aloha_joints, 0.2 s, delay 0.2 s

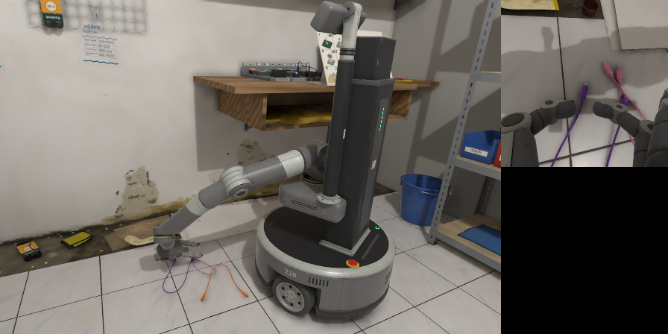R joints -66 94 -37 56 -7 54 170, 602 357 46, 36 -45 -82, -62 -77 14, 23, tips 0 -24 158, 30 122 159, 0 22 160, -30 125 157. Torso joints 208. Base. Camera -438 1201 985, 55 -77 -34, -81 -59 3
[-1.147, 1.647, -0.643, 0.969, -0.122, 0.934, 2.964, 0.15, 0.000, -0.024, 0.158, 0.030, 0.122, 0.159, 0.000, 0.022, 0.160, -0.030, 0.125, 0.157, 0.208, 0.000, 0.000, 0.000]

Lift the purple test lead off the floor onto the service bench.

[-1.103, 1.727, -0.648, 0.900, -0.113, 0.891, 2.965, 0.15, 0.000, -0.024, 0.158, 0.030, 0.125, 0.156, 0.000, 0.022, 0.160, -0.030, 0.125, 0.157, 0.208, 0.000, 0.000, 0.000]
